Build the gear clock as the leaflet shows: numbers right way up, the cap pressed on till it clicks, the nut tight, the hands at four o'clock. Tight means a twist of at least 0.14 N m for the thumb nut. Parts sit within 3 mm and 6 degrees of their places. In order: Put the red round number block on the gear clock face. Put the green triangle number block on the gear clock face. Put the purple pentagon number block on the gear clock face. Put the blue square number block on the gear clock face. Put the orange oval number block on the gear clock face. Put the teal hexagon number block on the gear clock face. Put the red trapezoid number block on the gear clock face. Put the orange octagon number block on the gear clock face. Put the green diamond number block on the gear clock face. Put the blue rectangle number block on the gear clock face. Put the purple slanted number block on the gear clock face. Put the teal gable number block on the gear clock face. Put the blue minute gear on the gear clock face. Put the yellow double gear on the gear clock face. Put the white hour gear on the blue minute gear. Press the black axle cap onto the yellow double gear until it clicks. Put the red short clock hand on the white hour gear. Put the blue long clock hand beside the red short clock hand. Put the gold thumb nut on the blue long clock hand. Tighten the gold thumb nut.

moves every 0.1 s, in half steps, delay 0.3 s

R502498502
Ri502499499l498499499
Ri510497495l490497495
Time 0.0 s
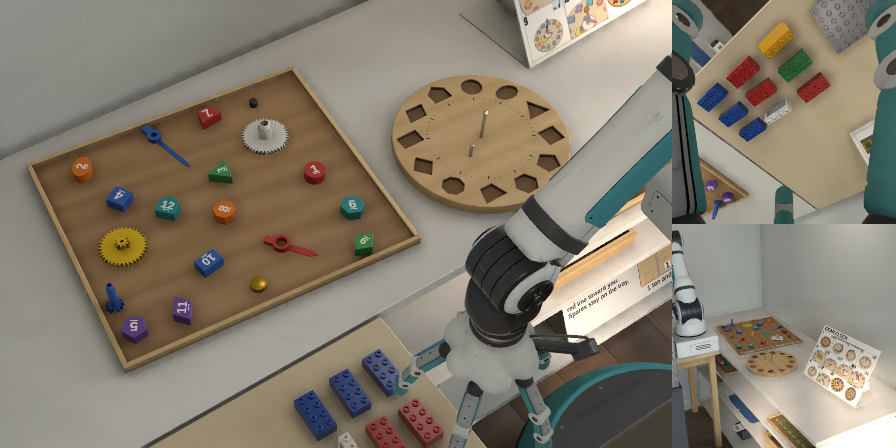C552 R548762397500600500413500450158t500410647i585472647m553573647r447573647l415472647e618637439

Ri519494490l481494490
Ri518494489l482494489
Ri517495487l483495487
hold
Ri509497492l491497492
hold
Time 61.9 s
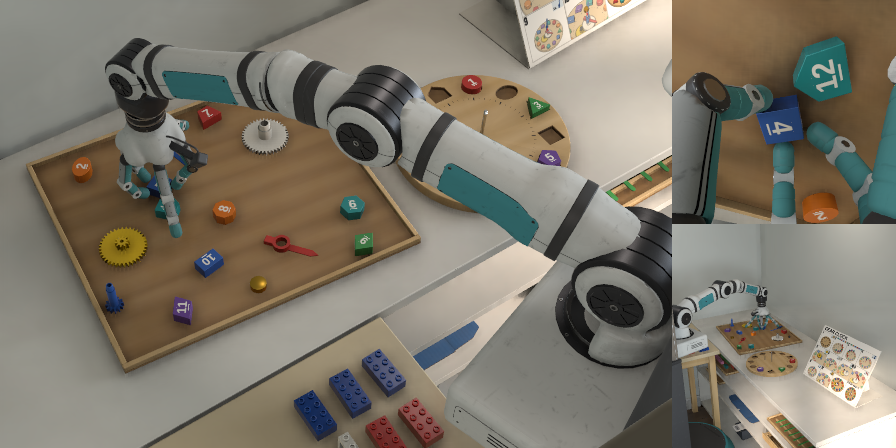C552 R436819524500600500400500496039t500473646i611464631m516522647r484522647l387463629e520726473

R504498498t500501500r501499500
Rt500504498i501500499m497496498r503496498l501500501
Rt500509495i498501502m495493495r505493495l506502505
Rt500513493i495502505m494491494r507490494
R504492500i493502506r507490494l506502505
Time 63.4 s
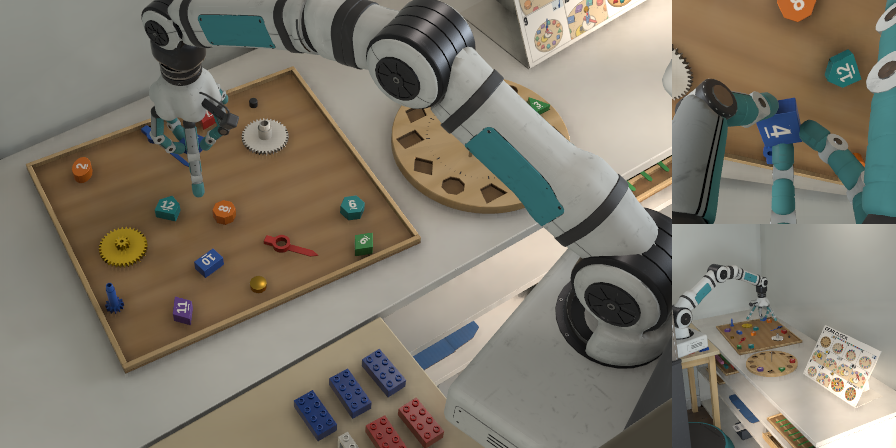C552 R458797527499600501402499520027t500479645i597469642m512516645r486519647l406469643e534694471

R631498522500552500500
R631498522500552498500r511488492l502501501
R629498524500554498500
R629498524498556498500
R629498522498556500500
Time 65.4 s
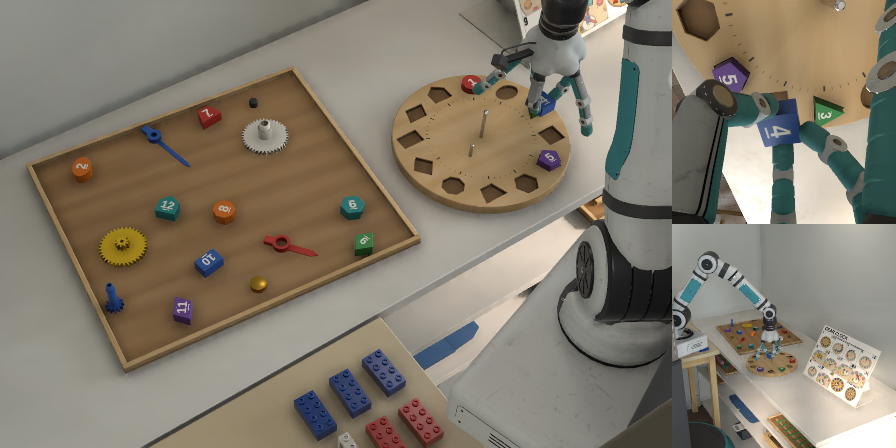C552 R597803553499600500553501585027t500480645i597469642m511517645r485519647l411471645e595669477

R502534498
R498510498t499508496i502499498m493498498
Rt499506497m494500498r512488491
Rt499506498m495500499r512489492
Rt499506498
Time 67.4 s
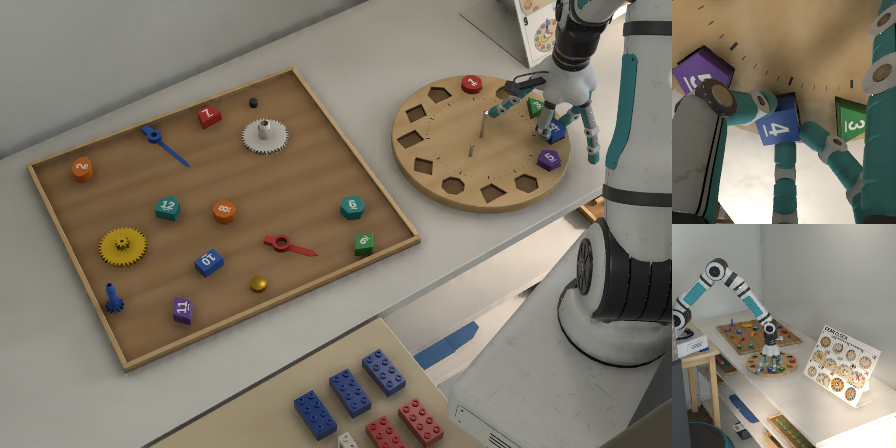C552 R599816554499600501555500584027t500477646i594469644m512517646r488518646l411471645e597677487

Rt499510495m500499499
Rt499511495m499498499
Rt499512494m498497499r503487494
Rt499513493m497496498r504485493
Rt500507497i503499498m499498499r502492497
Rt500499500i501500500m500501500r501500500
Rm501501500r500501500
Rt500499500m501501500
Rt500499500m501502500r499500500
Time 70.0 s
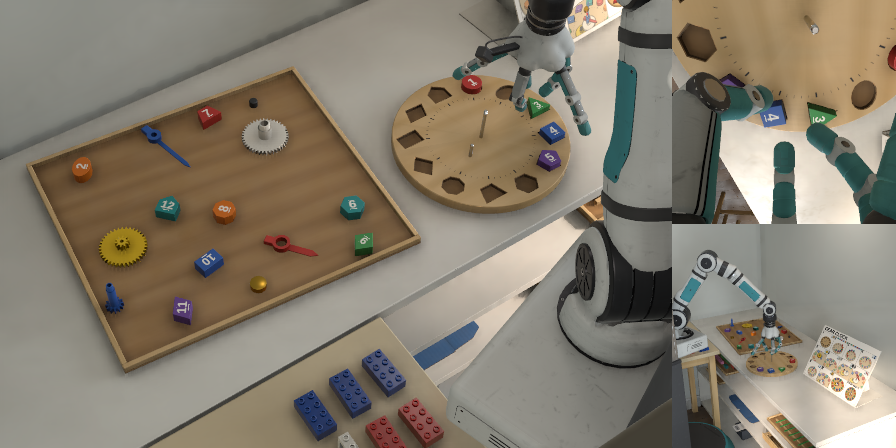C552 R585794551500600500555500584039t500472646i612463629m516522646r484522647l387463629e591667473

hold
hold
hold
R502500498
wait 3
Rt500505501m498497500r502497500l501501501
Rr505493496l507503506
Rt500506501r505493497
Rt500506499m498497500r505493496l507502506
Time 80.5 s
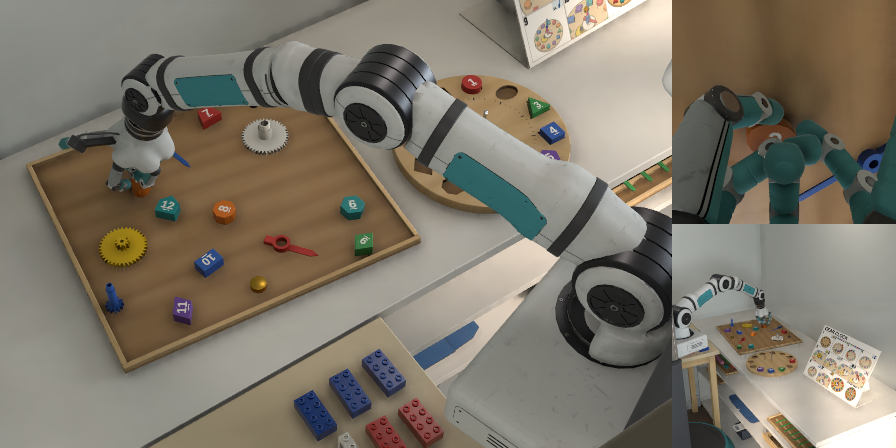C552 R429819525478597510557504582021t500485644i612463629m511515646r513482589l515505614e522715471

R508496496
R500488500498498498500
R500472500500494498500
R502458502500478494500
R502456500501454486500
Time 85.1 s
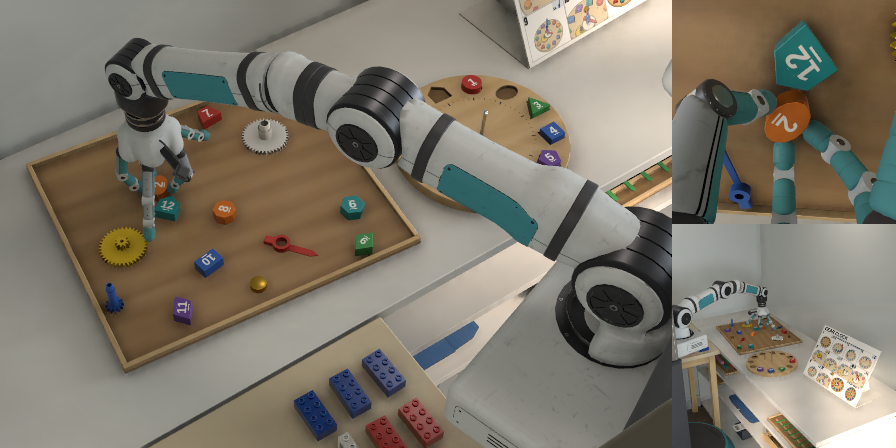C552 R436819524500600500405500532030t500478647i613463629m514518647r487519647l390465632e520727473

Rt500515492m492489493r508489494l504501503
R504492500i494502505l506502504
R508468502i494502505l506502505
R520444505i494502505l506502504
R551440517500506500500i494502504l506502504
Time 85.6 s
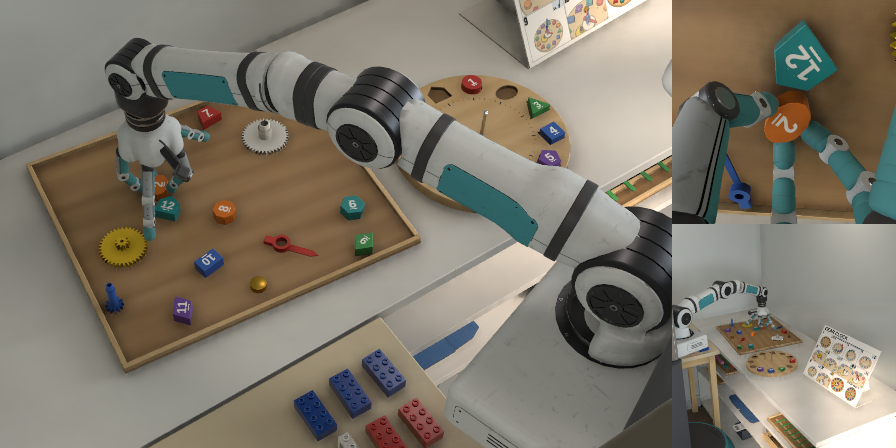C552 R436819524500600500405500532026t500480646i607465634m512518647r487517646l394465635e520727473

R584454529500512500500i494502504l503501502
R608474540500518500500i494502504
R622490543498520500500i493502504
R626498543498522500500
R626498545500524500500
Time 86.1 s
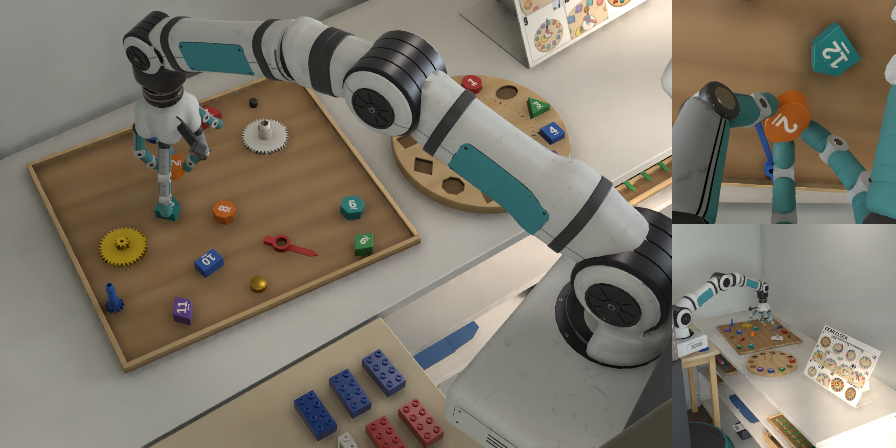C552 R449807529500600501407500538026t500480646i599468640m512518647r487517646l404469643e529705475

R626498545500524500500i497501502l497499498
R626498543500526498500
R626498543500528498500
R626498545500528498500
R624498545500526500500i501500499m493489494
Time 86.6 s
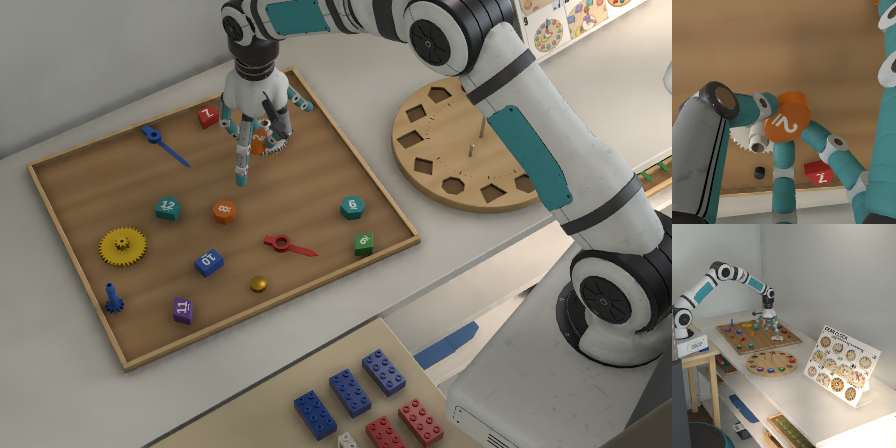C552 R483807541499600500418499557026t500480646i592470644m512518647r487517646l403468642e546690480

R624498545500528500500
R626498543500528498500
R626498543500528498500i498501501
R624498545500526500500
R624498543500526500500
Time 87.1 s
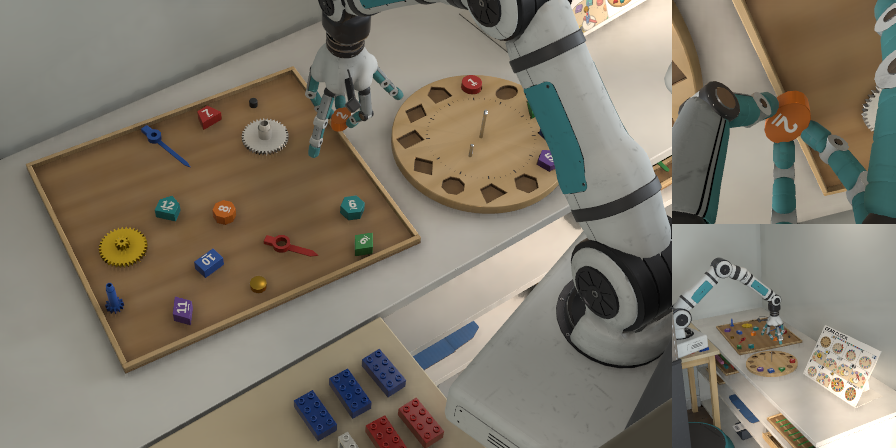C552 R521807555500600500438500579026t500480646i592470644m512518647r488517646l402468641e562683485

R624498543500526498500
R624498543500524498500
R624498543500522498500
R624500543500522498500
R616504541502518498500
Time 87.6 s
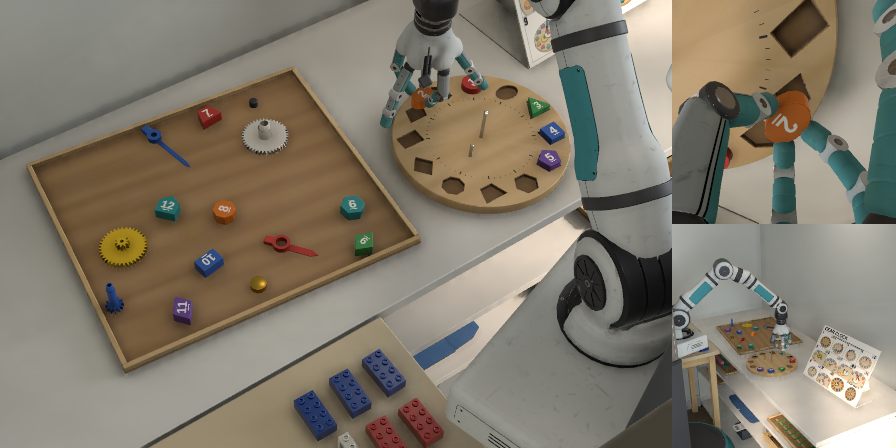C552 R555807568499600500460500591026t500480646i590471645m512517647r488517646l402468641e577682490

R600512534502514500500
R565528522500510500500
R533536510
R512524503
R502506498
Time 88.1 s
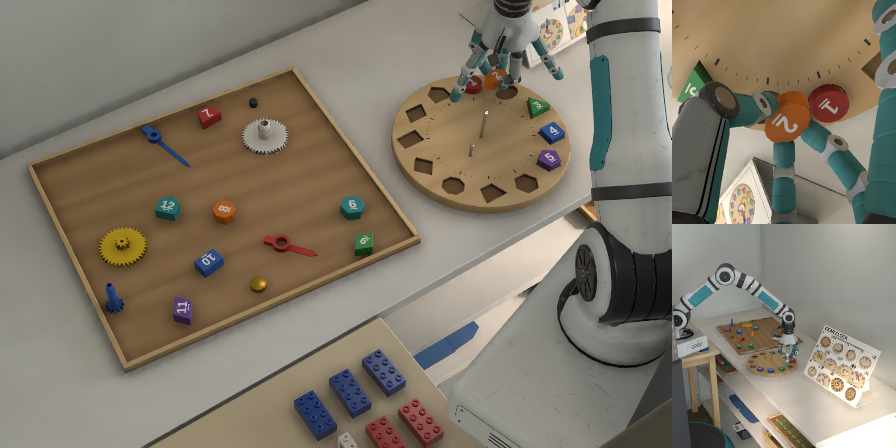C552 R583811579499600500474500597026t500480646i590471645m512517647r488517646l402468641e589687497

Rm494488494r508490494
hold
R500498498
hold
hold
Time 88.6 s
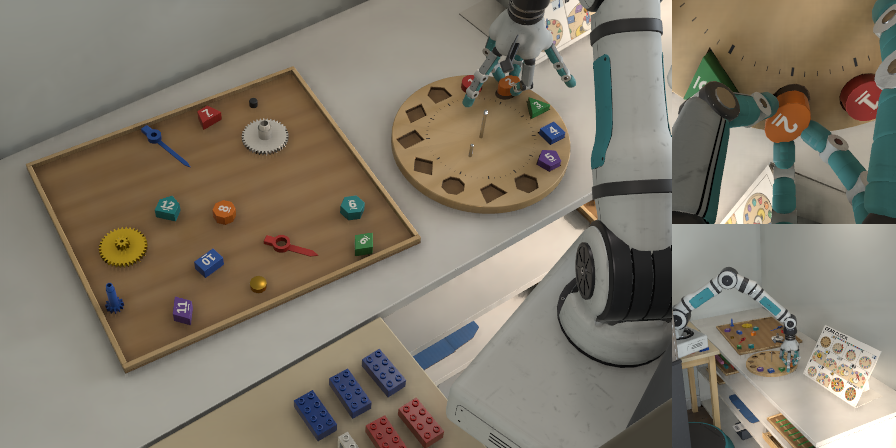C552 R585814579500600500474500597026t500480646i590471645m513517647r488518646l402468641e590689498

R498498496
hold
hold
hold
hold
R500500498502504500500
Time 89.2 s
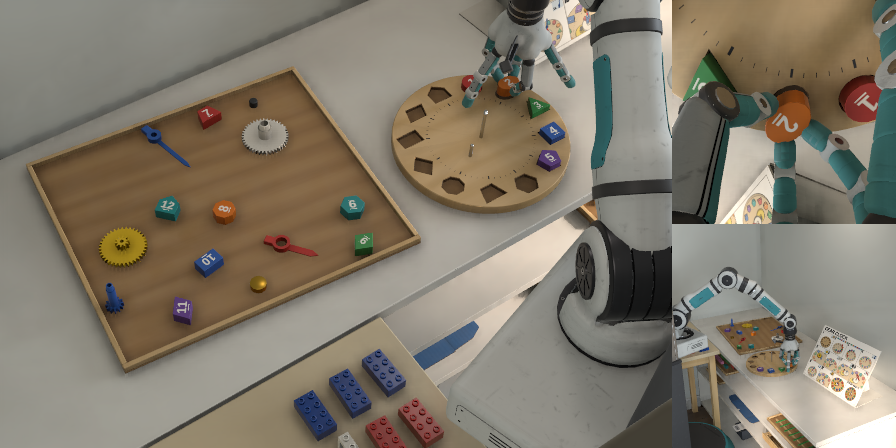C552 R584814579500600500474500597026t500479646i590471645m513517647r488518646l402468641e590689498

R500504498m492489493r506490494
R500508498
R500508498
R500508498
R500508498
R500506498
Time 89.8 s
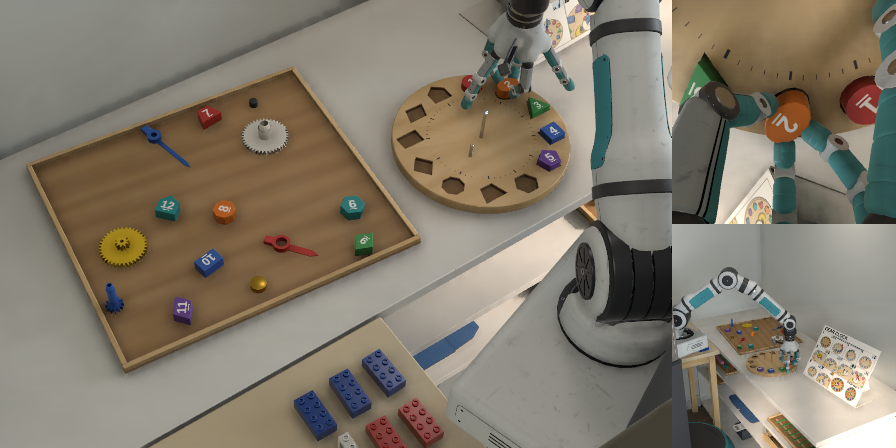C552 R584816579500600501476499597026t500479646i590471645m513517647r488517646l402468641e590690499

R500502498
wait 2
Rt500508496m496493497r504494497l499500499
Rt500501499m499499499r501499499l499500500
Rt500499500m500501500r500501500
hold
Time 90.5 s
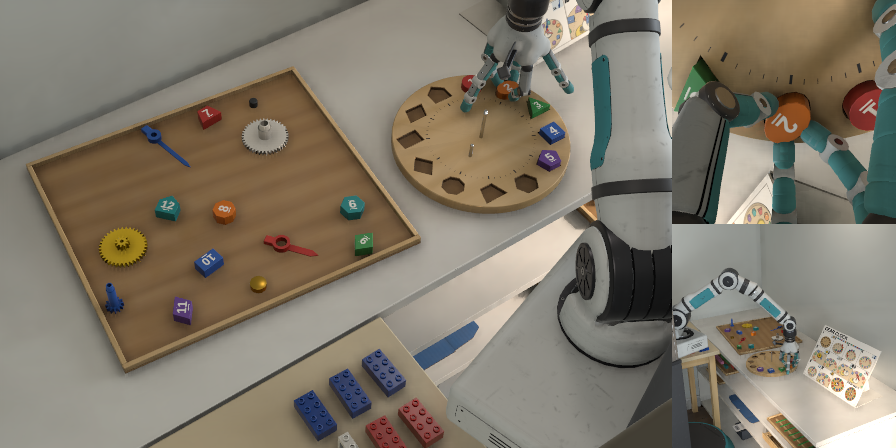C552 R584818579500600500476500597026t500479646i590471645m512517646r488517646l402468641e590691499

Rt500499500m501500500r499500500
Rt500499500m501501500r499501500l501500501
Rt500496500m503503500r497503500
Rt500494500i510496494m503504500r497504500l494498495
Rt500494500i513496492m504505500r497505500l492497494
Rt500495500i515495491r497504500l492497494
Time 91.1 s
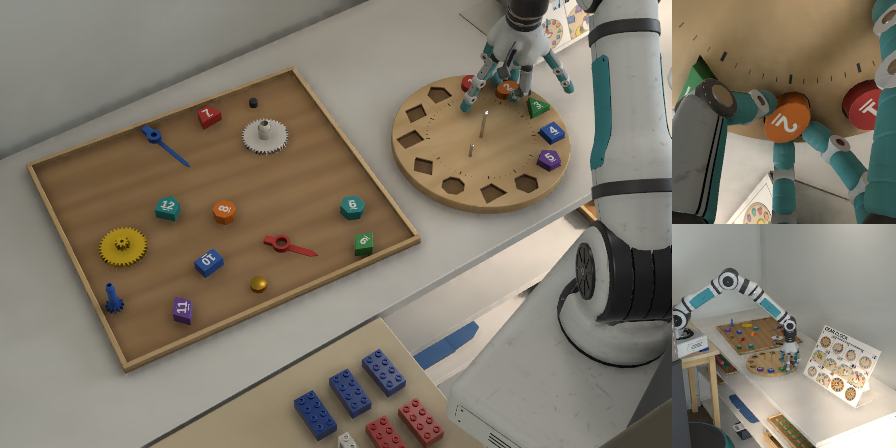C552 R584818579500600501476499597031t500477646i590471645m514519647r486519647l402468641e590691499

R500488496t500496501i514496490m502503500l491497492
R498460496t500498500i511496491m501501500r499501500l492498493
R489434487t500505499i505498495m497496499r503496499l495499496
R464422464t500501500i504499496m500500501r500500501l495498495
R439430442500498500500m500500501r500500501l497499497
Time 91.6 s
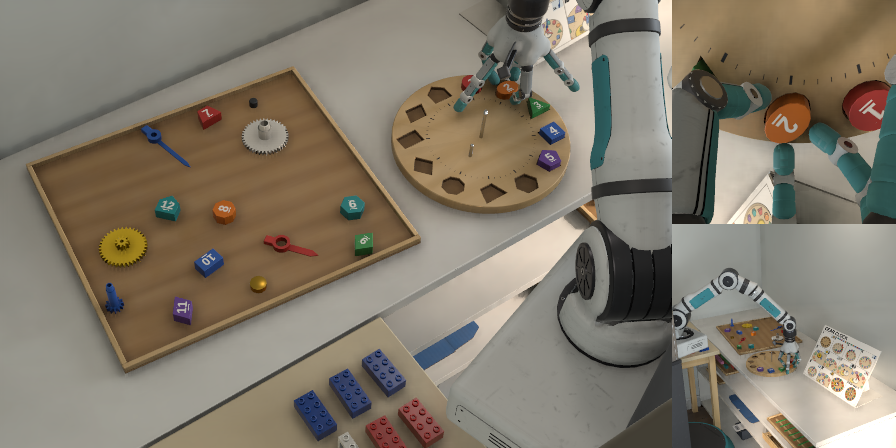C552 R584814579500600501476499597044t500470646i609465633m518524646r482524646l392465634e590689498

R420452425t500504498i499500501m497496498r503496498l500500499
R411474415498498500500t500500501i501500500m499499499r501499499l499500499
R405488412t500503499i498500501m498497499r502497499l501500501
R405494410498496500500t500506498i496501503m497496498r503495498l504501504
R407498410t500499500i502499498m501501501r499501501l499500500
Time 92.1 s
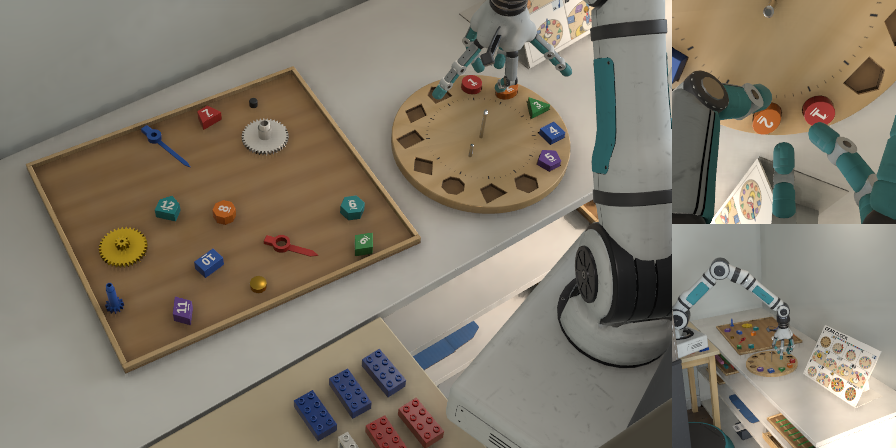C552 R570800565500600501475499597036t500474645i612464630m515521646r485521646l388464630e583674483

R407498410500498502500t500497502i502499498
R407498412500498502500i504499497
R407500412498496502500i503499497m501502501r499502501
R405504412
R409508415500498500500l498499498
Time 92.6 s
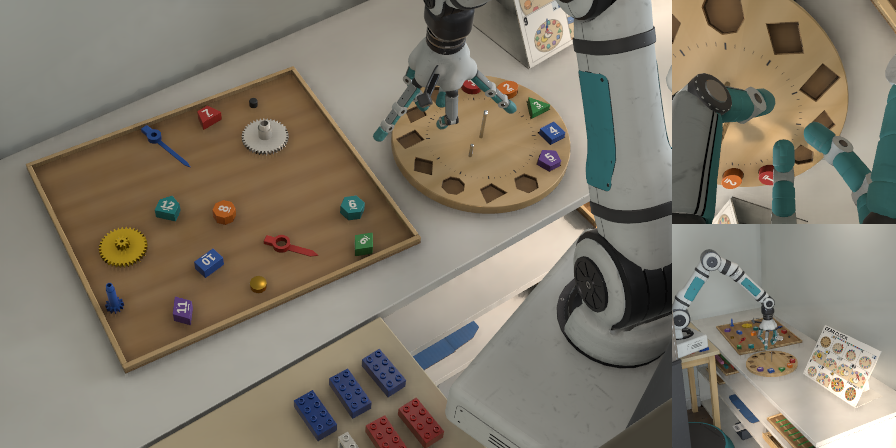C552 R543799540500600501473499596036t500474646i610464632m515521646r485521646l388464630e574668470

R417518419500498500500
R432530434498498502500
R456542459
R479540483
R494520496
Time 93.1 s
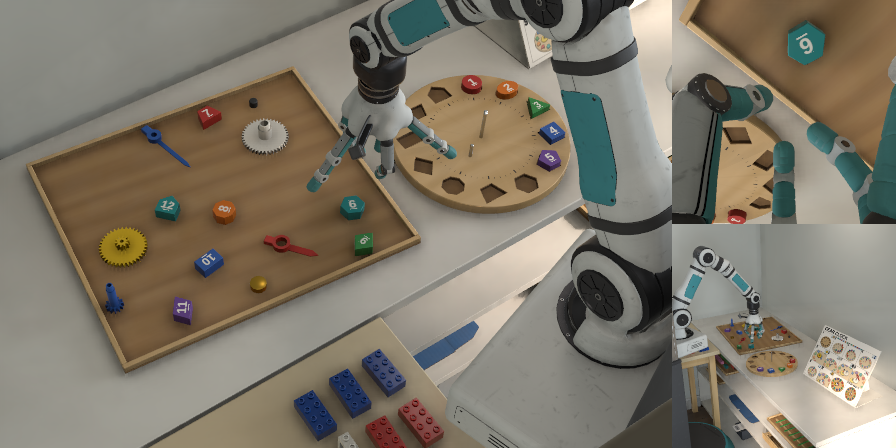C552 R519802517501600501471499596039t500473647i611464631m516522647r484522647l387463629e564667462

Rl501500500
R504498500
hold
hold
Rl499500500
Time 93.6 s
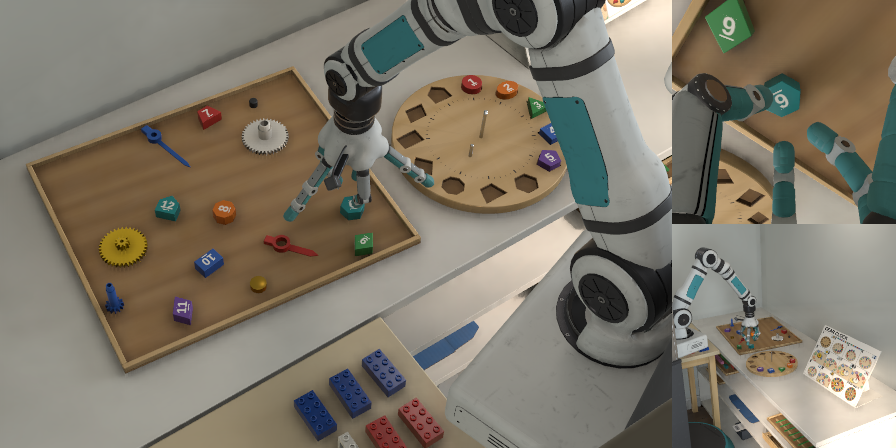C552 R514809513500600500470500596039t500473647i611464631m516522647r484522647l388464630e560670464

Rl500500501
R504498500l500500501
hold
hold
Rl499500499
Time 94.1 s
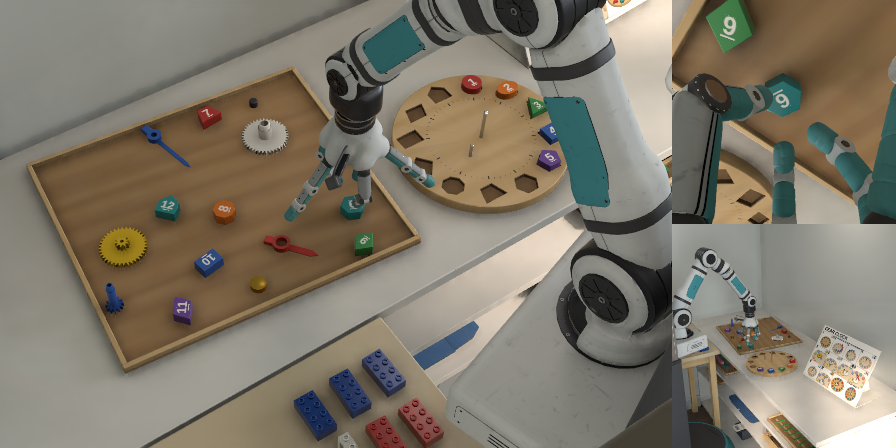C552 R514809514500600500470500596039t500473647i611464631m516522647r484522647l387463629e560670464

R502500500t500499500
R502506500500504500500t500498500m501502500r499502500
R502514502500508500500
R502524502500512500500m501501500
R502530502500512500500
R502532500500512500500
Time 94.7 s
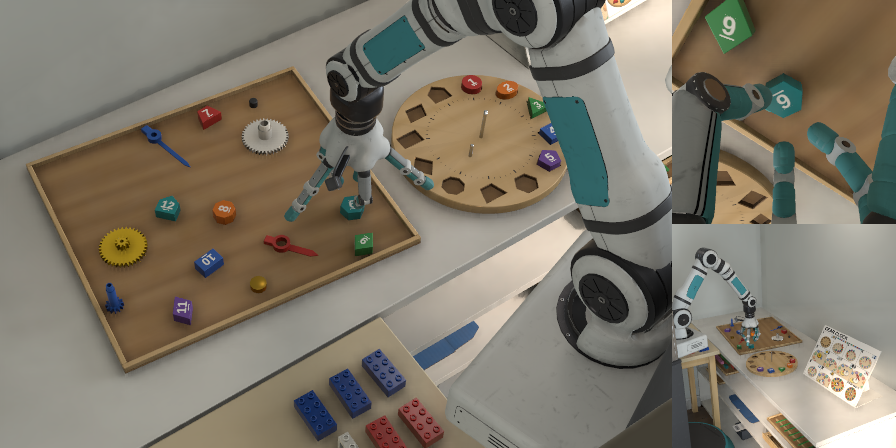C552 R514811514500600500474500597042t500471647i611464631m517524647r483523647l389464631e560670465

R502528500502510500500
R502520498502506502500
R502512498
R502504500500500500500
R502500500
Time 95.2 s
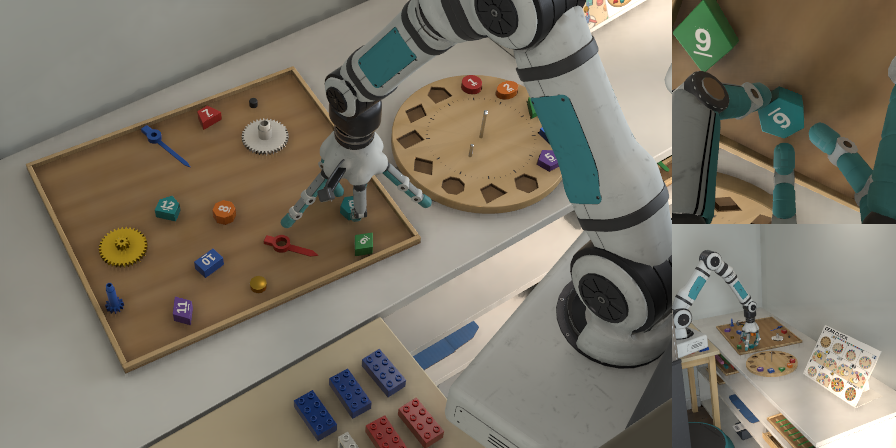C552 R514819514500600500483500599042t500471647i611464631m517523647r483524647l389464631e556674469

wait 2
Rt500502500m499499500r501499500
Rt500505500m497496500r503496500
Rt500509500m495493500r505493500
Rt500510500m494492500r506491500
Rt500503499m499498499r501498499
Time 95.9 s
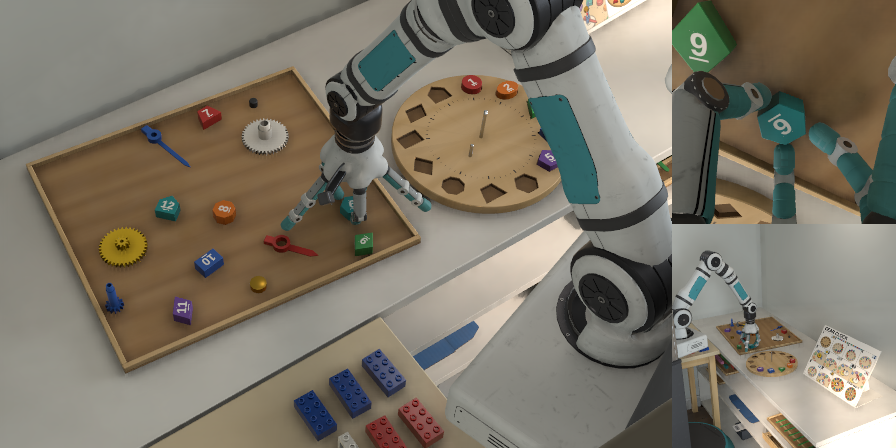C552 R514819514500600500483500599041t500472647i611464631m517523647r483523647l389464631e556675469

Rt500508495i500500499m496495496r504495496l500499500
Rt500513492i497501503m493491493r507491493l503501503
Rt500515492i494502505m492489493r508489493l506502505
Ri494502505l507503506
R506478500t500513493i494502504l506502505
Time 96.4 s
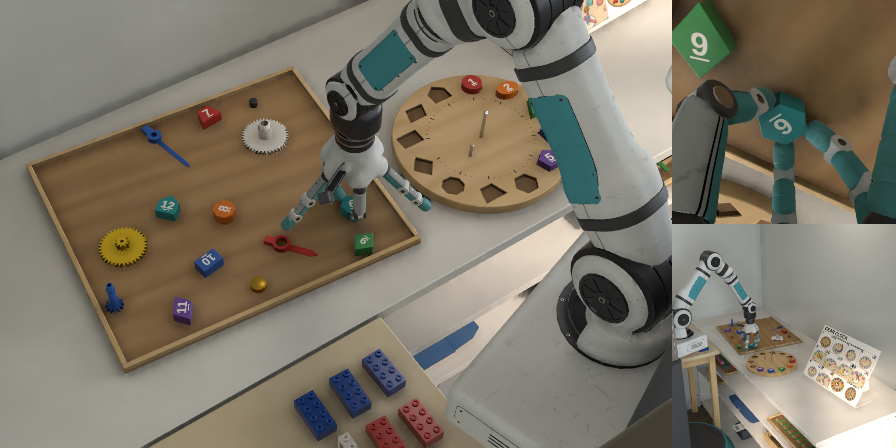C552 R514819514500600500483500598033t500477647i609465633m515520647r485520647l390464632e556675469

R510452501i495502504m492490494l506502505
R534442504500496500500i496502503
R562448510500492500500i495502503
R589468515500488500500i498501501
R609488518500484500500i498500501r509490494
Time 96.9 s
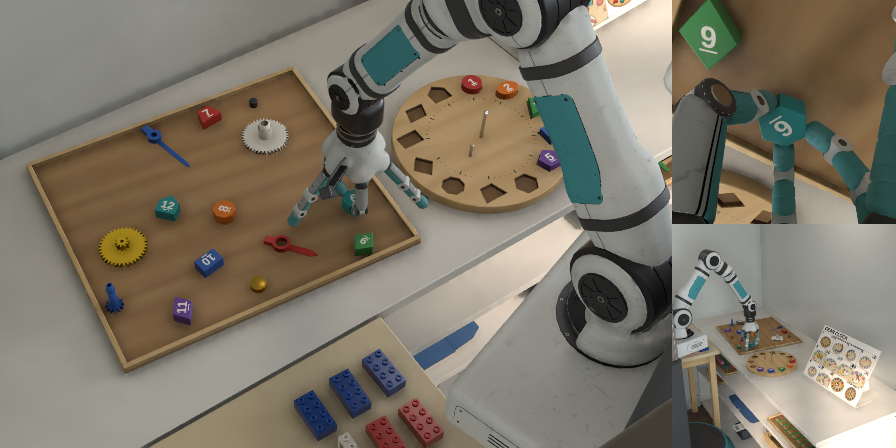C552 R518811514500600501481499598032t500477646i601467639m514520646r485520647l399467639e561670466

R617496521498480500500i496501502
R617498519500480498500
R619500519500478498500
R619500519500478498500i497501502
R619498519500480498500
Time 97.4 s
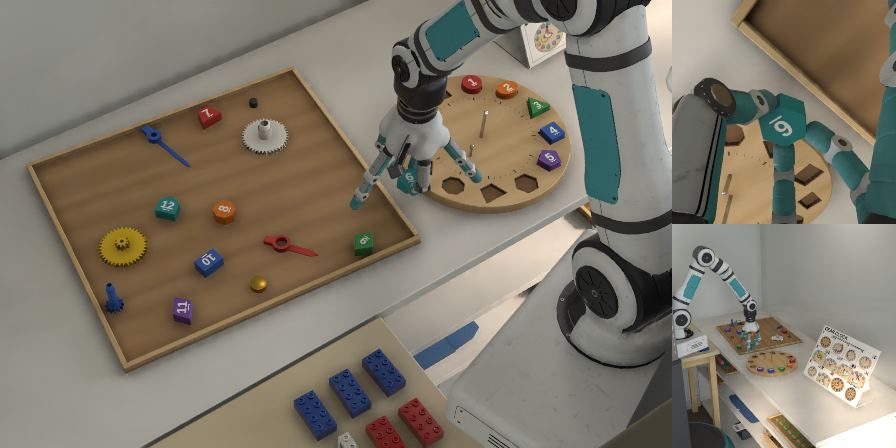C552 R546807519499600500466500594032t500477646i595469643m515520647r486520647l400468640e576664464

R617498519500480498500
R605506518500482498500
R589516515500486498500
R562526510i501500499m491491494
R532536506502498498500
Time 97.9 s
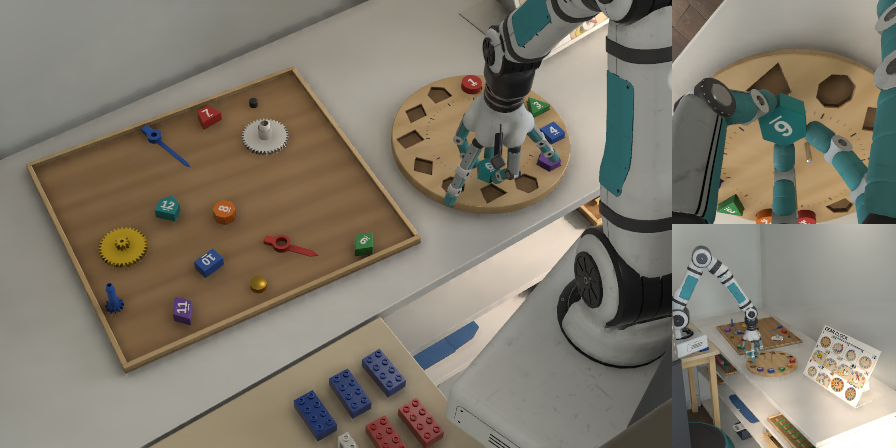C552 R577808525499600500449500586032t500477646i592470645m515520647r486520647l400468640e588663466

R510528503
R502510500i498500501r509490494
hold
hold
hold
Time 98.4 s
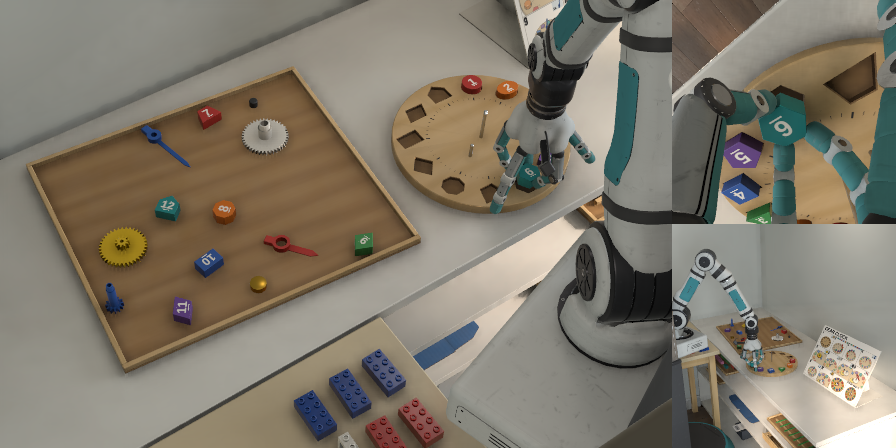C552 R586814526500600500446500584032t500477646i592470644m514520647r486520647l400468640e591666472

hold
R500498498
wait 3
R500500498502500500500
R498502496504502498500
R500506496
R500508498
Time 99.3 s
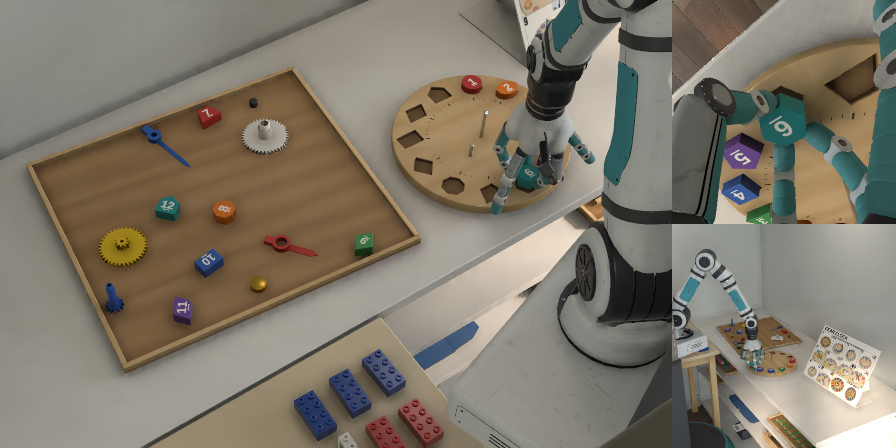C552 R586814526500600501446500584032t500477646i590470645m514520647r486520647l400468640e591666471

R502510500
R500510500
R500510498
R500506498m490491494r510491494
hold
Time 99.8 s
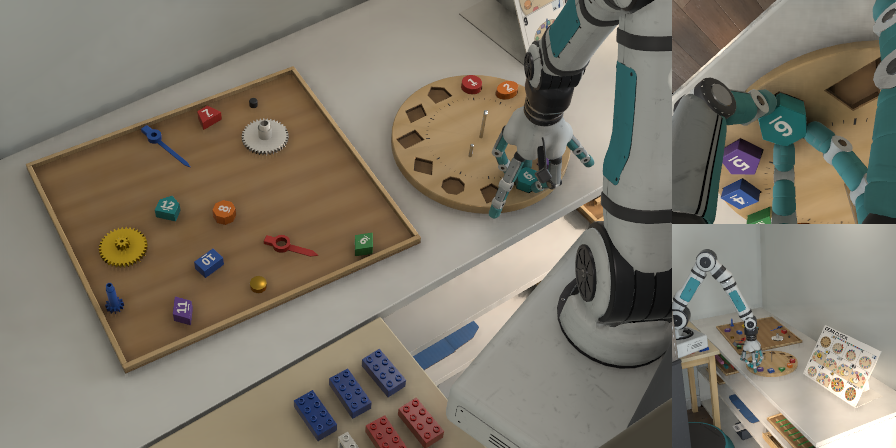C552 R586817526501600502447499585032t500477646i590470645m514520647r486520647l400468640e590667473

hold
R500498500
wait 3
R500500498t500509496m493493496r507493496
Rt500503499m498498499r502498499
Rt500499500m500501500r500501500
Rm500501500
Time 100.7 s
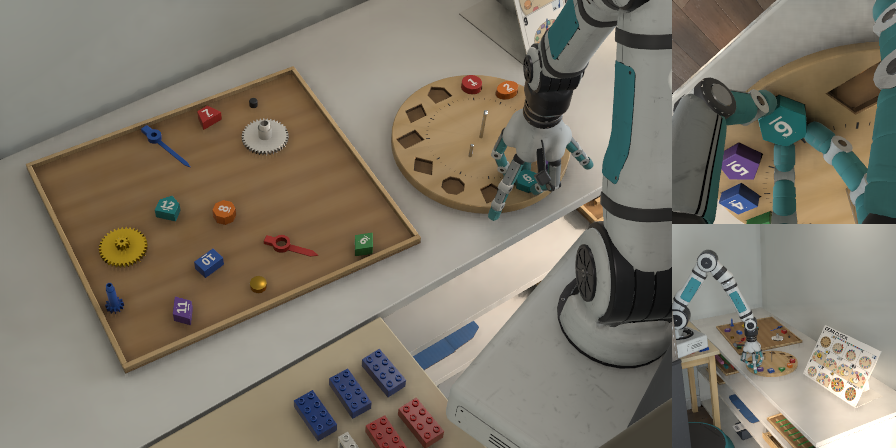C552 R586817526501600502447499585033t500477646i590470645m514520646r486521647l400468640e590667473

Rt500499500m500501500r500501500
Rt500499500m501501500
Rt500496500m502503500r498502500
Rm503503500r498503499
Rt500496500m502503500
Rm502503500r500501500
R502500498
hold
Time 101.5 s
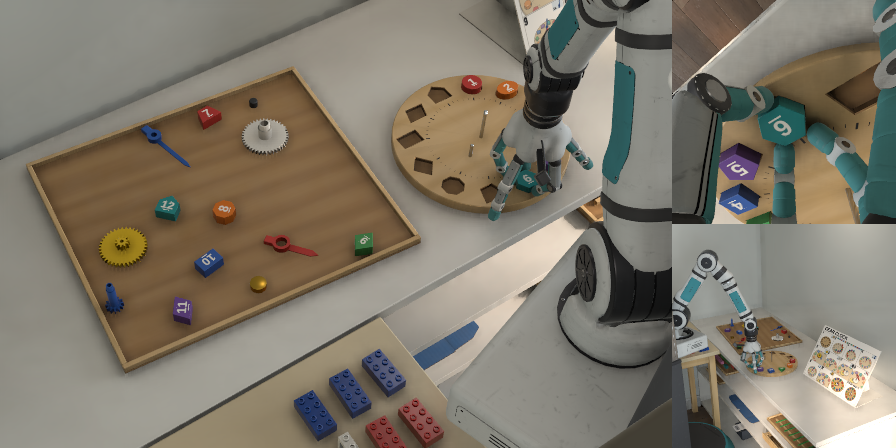C552 R586817526501600502447499585043t500472646i590470645m517524646r483525646l400468640e590667473

R502496500r500499500
R500476500i523493484m501500500l487496489
R496454500t500503499i520494486m499497499r502496498l489496490
R482432503t500506497i509498494m497495498r504494497l495498496
R465422508498500500500t500499500i507498494m501501500r499500500l495498496
R453430513496500502500m500501501r498502501
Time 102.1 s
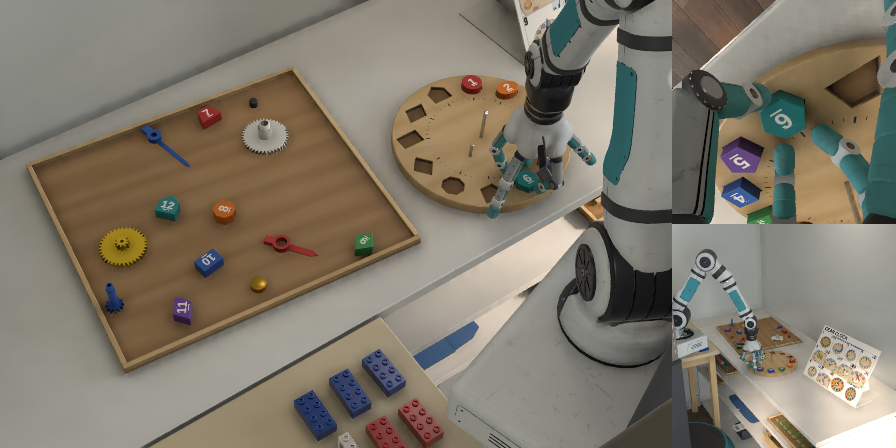C552 R586813526501600502447499585043t500471646i606465635m518525646r483523646l392465634e590665469

R449444515
R455458513t500499501
R467472508
R484486503
hold
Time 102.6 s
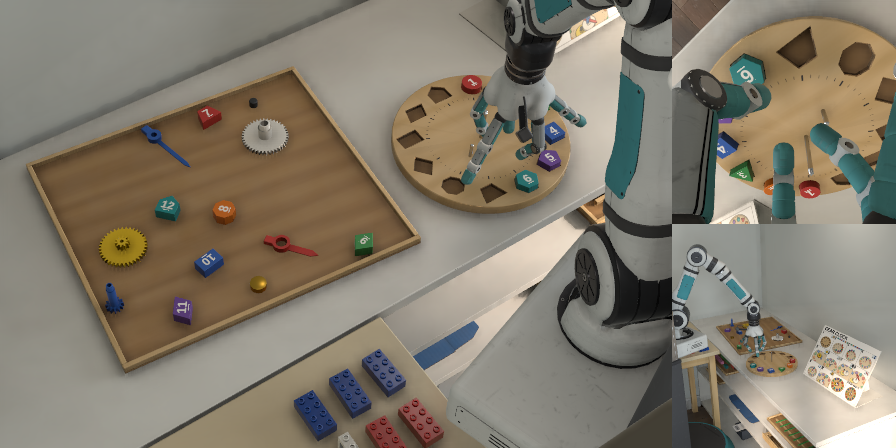C552 R573795530501600501447500585043t500471646i613464629m517524646r483523646l389464631e588660459

hold
hold
hold
Rt500505501m498497500r502497500l497499497
Rl501500501
Rt500505501r505494497l507502506
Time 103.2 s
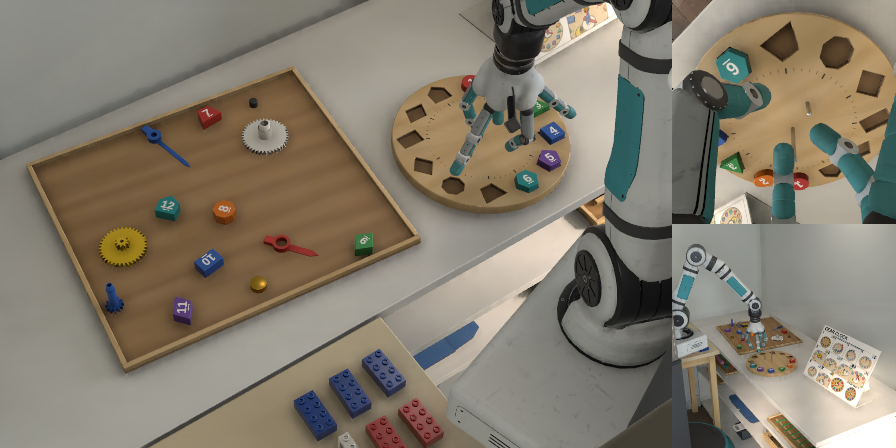C552 R571794530500600501447500585042t500471647i613464629m517524646r483523646l389464631e587660458

Rt500507499m498497500r505494496
Rt500506499m498497500r505494496l507503506
Rm498497500r505494496l507503506
Rm498497500r504494496l508503505
Rm498497500r504494496l508502505
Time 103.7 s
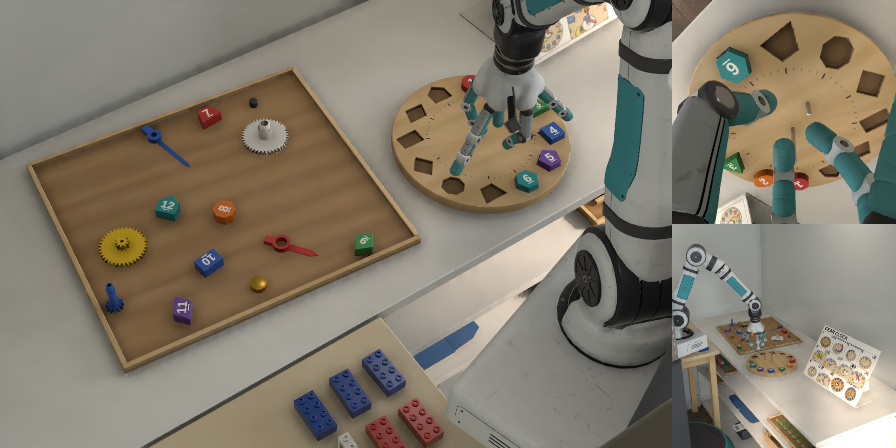C552 R571794530500600501447500585027t500480647i613464629m514520646r489516643l395466636e587660458

Rm498497500r504494495l508502505
Rm498497500r504494495l508503504
Rr504494495l508503504
Rr504495495l508503504
R500498500r504495495l508503504
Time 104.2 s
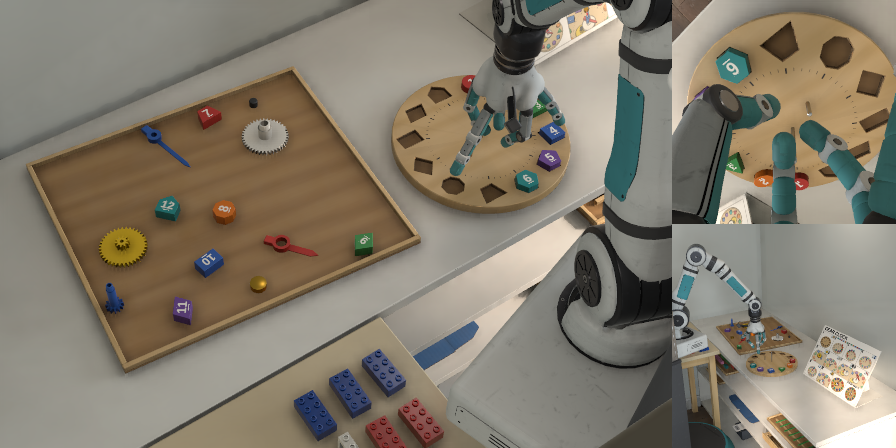C552 R571794530500600501447500585014t500482647i613464629m511516647r496506635l409471645e587660458

R494498502500502500500r504495495l509503503
R486500503500506500500r504495494l509503503
R478500505500510502500r503495494l509503503
R474500506500512502500r503495494l509503502
R467500508500516500500r503496494l509503502
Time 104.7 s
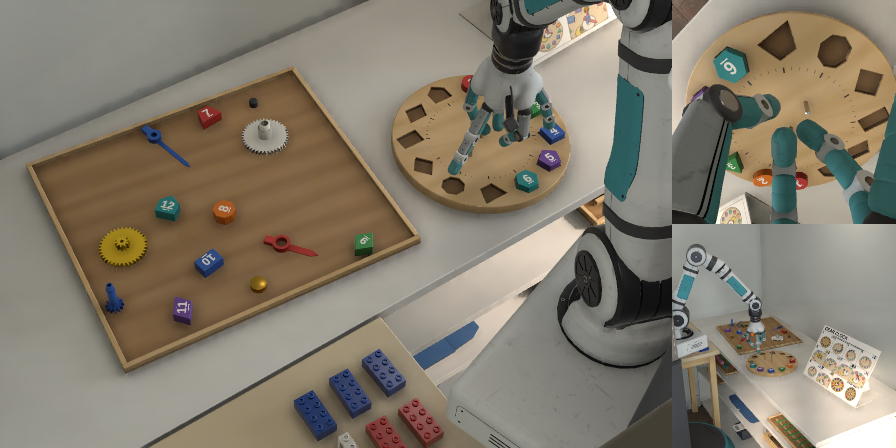C552 R570794530500600501449500586009t500482647i613464629m511515647r501499628l421474650e587660459

R461500510500520500500r503496494l509503502
R457500512500522502500r503496494l509503502
R455500511500524502500t500501500r503496494l509503501
R453500511500526500500t500503498r503496494l509503501
R453498513502528500500r503497494l509503501
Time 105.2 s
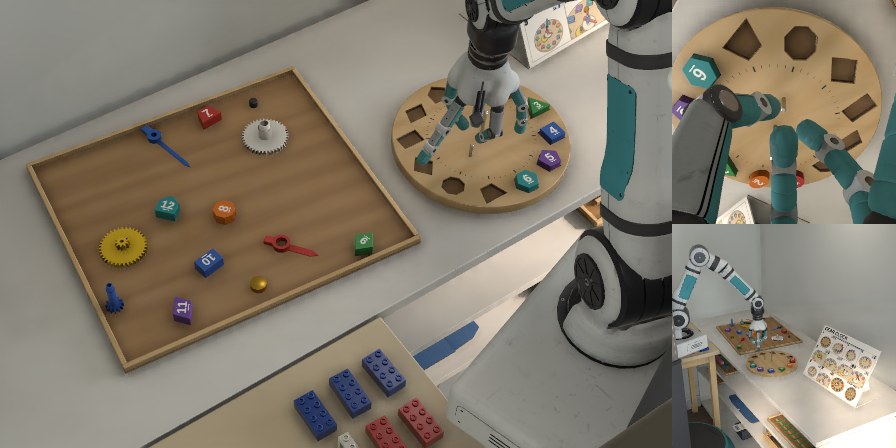C552 R560794533500600500463500593015t500482647i613464629m511515647r505493619l434479653e583662462

R455500511502530502500r503497493l509503500
R455498511502530502500t500501498r502497493l509503500
R453500511500530502500r502497493l509503500
R453500511500532502500r502497493l509503500
R453500513502532502500t500502498r502497493l509503499
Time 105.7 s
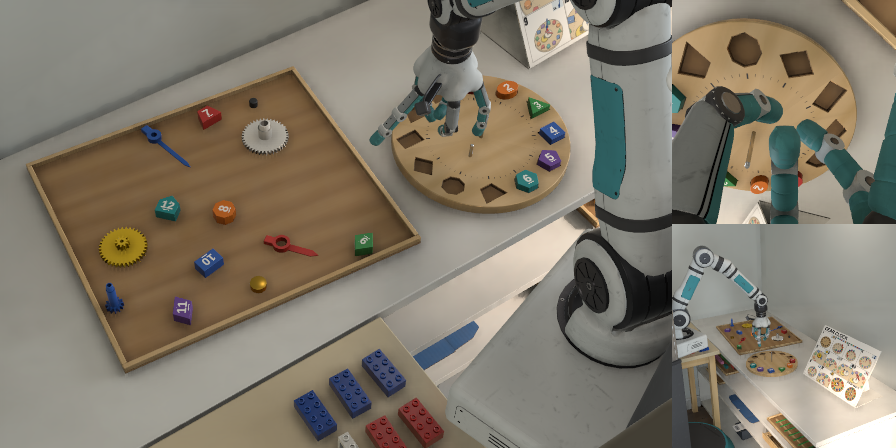C552 R545794537500600501493499600017t500485644i613464629m511515647r510487609l449484654e578664466

R453498513502532502500r502497493l509503499
R455498511500532502500r501498493l509503499
R455500511500534504500t500502498r501499494l509503498
R453500511502534504500l509503498
R453498513502534502500r500500496l509502498
